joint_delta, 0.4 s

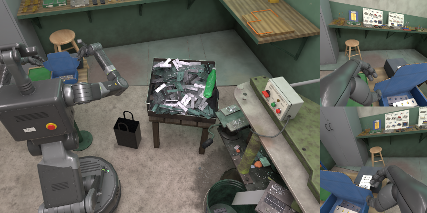R joints 49 33 -29 89 63 -61 44, 607 -140 962, 3 71 -71, 100 -4 -1, 28, tips 15 26 124, 24 70 125, 6 70 125, -10 40 66, -21 39 59. L joints 44 22 -19 91 50 -70 43, 603 110 962, 4 -70 -71, -100 -6 0, 30, tips 15 -25 124, 23 -71 125, 6 -69 125, -10 -40 66, -21 -39 59. Torso joints 279. Base. Camera -900 -457 2017, 66 -11 -74, -19 -98 -2

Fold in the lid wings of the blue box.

R487484489498477518507503t500497500i500500500m500500500r500500501l500500501 L490482486493478521504500t500501500i500501501m500499500r500500500l500500501 B500500500
